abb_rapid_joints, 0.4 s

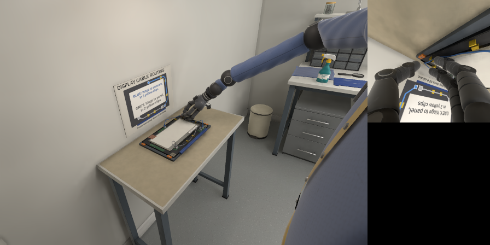R joints 74 60 -105 86 -14 -1 -26, 931 -430 867, 62 37 -69, -66 72 -22, 25, tips 0 -32 177, 15 21 178, -15 11 178. Torso joints 828. Base. Camera 164 330 1468, 61 -59 -52, -72 -70 -5
MoveAbsJ [73.7,60.0,-105.4,86.2,-13.7,-1.1,-25.6], vmax, fine, tool0;
g_MoveTo 25.4;
Set_thumb [0.0,-31.9,176.8];
Set_index [15.2,21.3,178.2];
Set_middle [-15.2,10.7,177.9];
Set_torso [827.6];
Set_base [0.0,0.0,0.0];

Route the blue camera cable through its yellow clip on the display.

MoveAbsJ [72.9,60.3,-104.6,87.9,-13.4,-5.9,-22.6], vmax, fine, tool0;
g_MoveTo 25.6;
Set_thumb [0.0,-32.2,176.8];
Set_index [15.2,20.9,178.5];
Set_middle [-15.2,10.8,177.9];
